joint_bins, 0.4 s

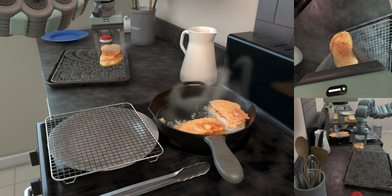R joints -86 12 29 23 55 -40 -13, 355 496 108, 4 9 -100, -99 -13 -5, 77. Torso joints 488. Base. Camera 608 -491 431, -11 88 -45, 99 12 -1

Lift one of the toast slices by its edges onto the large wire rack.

78 132 128 107 97 137 91 178 133 128 128 128
